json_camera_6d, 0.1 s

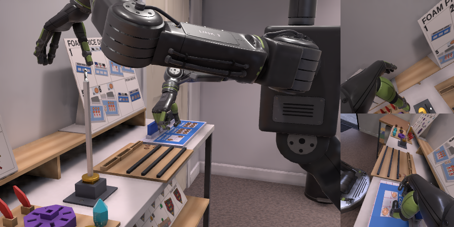R 7 59 1300, 23 97 11, -58 22 -78, 18, tips 17 24 106, 17 69 107, 7 43 74, -10 40 66, -22 39 60. L -253 -132 884, 0 98 22, 95 7 -30, 96, tips 15 12 123, 21 -106 124, 4 -106 125, -13 -107 122, -28 -104 102. Base. Camera 395, 1 -97 -22
{"right": {"position": [0.007, 0.059, 1.300], "rotation": [0.781, -0.118, -0.614, -0.581, 0.223, -0.782], "gripper": 0.018, "thumb": [0.017, 0.024, 0.106], "index": [0.017, 0.069, 0.107], "middle": [0.007, 0.043, 0.074], "ring": [-0.010, 0.040, 0.066], "little": [-0.022, 0.039, 0.060]}, "left": {"position": [-0.253, -0.132, 0.884], "rotation": [0.311, -0.210, 0.927, 0.951, 0.072, -0.302], "gripper": 0.096, "thumb": [0.015, 0.012, 0.123], "index": [0.021, -0.106, 0.124], "middle": [0.004, -0.106, 0.125], "ring": [-0.013, -0.107, 0.122], "little": [-0.028, -0.104, 0.102]}, "base": [0.000, 0.000, 0.000]}

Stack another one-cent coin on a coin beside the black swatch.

{"right": {"position": [-0.013, 0.070, 1.253], "rotation": [0.826, -0.188, -0.531, -0.489, 0.229, -0.842], "gripper": 0.018, "thumb": [0.017, 0.024, 0.107], "index": [0.018, 0.070, 0.107], "middle": [0.007, 0.043, 0.074], "ring": [-0.010, 0.040, 0.065], "little": [-0.021, 0.040, 0.059]}, "left": {"position": [-0.253, -0.131, 0.884], "rotation": [0.311, -0.211, 0.927, 0.951, 0.071, -0.302], "gripper": 0.096, "thumb": [0.015, 0.012, 0.123], "index": [0.021, -0.106, 0.124], "middle": [0.004, -0.106, 0.125], "ring": [-0.013, -0.107, 0.122], "little": [-0.028, -0.104, 0.102]}, "base": [0.000, 0.000, 0.000]}
